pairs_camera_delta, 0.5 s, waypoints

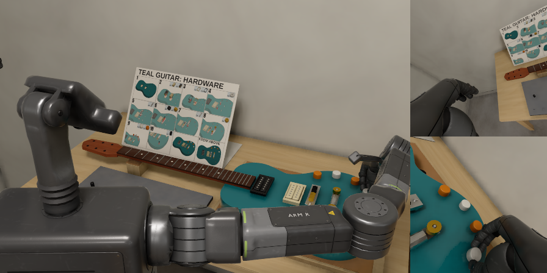R 466 154 1185, 2 86 51, 4 -51 86, 17, tips 13 31 124, 24 63 125, 7 62 125, -10 43 56, -22 42 51. L -519 -151 979, 3 86 52, -1 52 -86, 96, tips 15 12 123, 21 -106 124, 4 -106 125, -13 -107 122, -28 -104 102. Base. Camera 817, -2 -86 -51

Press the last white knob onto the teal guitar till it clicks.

R: position x=-1 y=-2 z=+0 rotation rx=-0.3 ry=-0.2 rz=+0.0 grip=+2 thumb thumb_x=+0 thumb_y=-2 thumb_z=+0 index index_x=+0 index_y=+1 index_z=+0 middle middle_x=+0 middle_y=+1 middle_z=+0 ring ring_x=+0 ring_y=-1 ring_z=+1 little little_x=+0 little_y=+0 little_z=+0 | L: position x=+0 y=+0 z=+1 rotation rx=-0.1 ry=+0.0 rz=+0.0 | base forward=+0 left=+0 turn_left=+0.0
